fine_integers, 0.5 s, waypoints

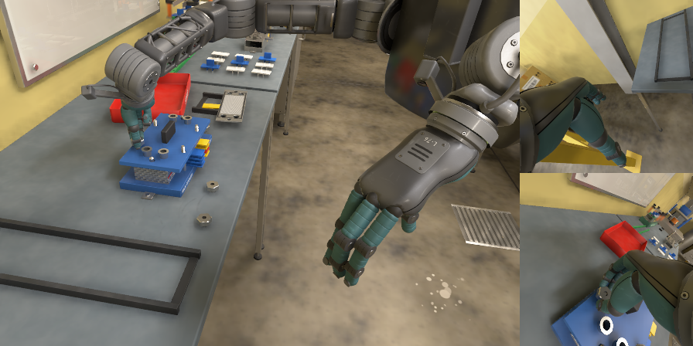R 595 -358 88, -1 0 -100, -28 -96 0, 22, tips 16 28 124, 24 64 126, 6 65 126, -10 41 63. L 496 235 229, 0 0 -100, -100 0 0, 96, tips 15 12 123, 21 -106 124, 4 -106 125, -12 -107 122. Base. Camera 792 433 533, -46 -69 -56, -85 53 5
59534,-35753,8786,31076,-4363,-139,2227,1560,2763,12432,2409,6437,12553,647,6543,12568,-993,4060,6257,49628,23452,22908,22211,-22210,6,9600,1512,1200,12309,2107,-10567,12423,401,-10620,12530,-1250,-10690,12154,0,0,0

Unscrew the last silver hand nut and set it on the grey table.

59563,-35726,8786,31350,-1983,-102,727,1566,4410,11987,2243,5520,12254,629,5667,12238,-993,4177,5718,49620,23482,22906,22212,-22210,0,9600,1512,1200,12309,2107,-10567,12423,401,-10620,12530,-1250,-10690,12154,-1,-2,1
